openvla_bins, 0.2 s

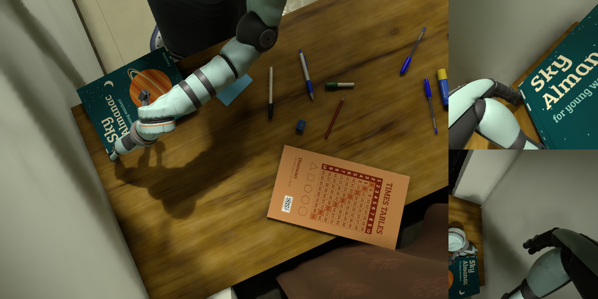R -235 -283 602, 0 12 99, -35 93 -11, 81, tips 13 -10 103, 18 89 104, 3 90 105. L -237 -7 1081, -1 12 99, 87 -50 7, 81, tips 13 9 104, 18 -87 105, 4 -87 105. Camera 1087, 0 -12 -99

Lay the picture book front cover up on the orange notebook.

128 128 128 128 128 128 255 128 128 128 128 128 128 128 128 128 119 116 128 128 129 135 247 127 124 129 128 130 129 128 130 128
